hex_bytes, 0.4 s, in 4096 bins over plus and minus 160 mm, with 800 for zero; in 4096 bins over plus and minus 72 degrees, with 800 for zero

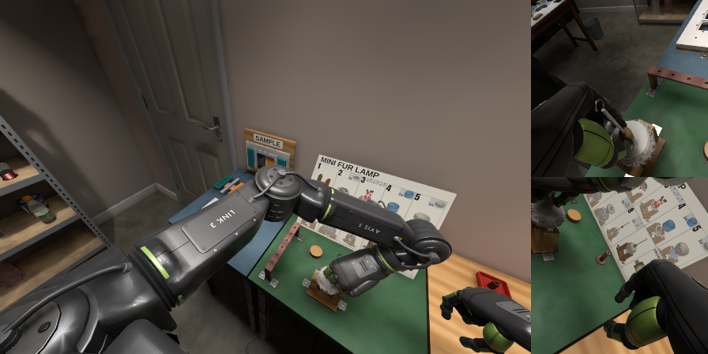R 377 460 113, 0 100 -1, -8 1 100, 15, tips 15 26 124, 15 68 125, 7 44 74, -10 40 66, -22 39 59. L 177 497 235, -9 96 26, 94 -1 35, 5, tips 16 -32 124, 17 -60 125, 7 -45 63, -10 -43 56, -22 -41 51. Base. Camera 634, 0 61 80, 100 0 0

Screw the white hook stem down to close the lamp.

800800800800800800DA18008008008008008008008008008008008008008008008067F08086EF7FBBD8FFF800800800800800800800800800800800800800800800800800800
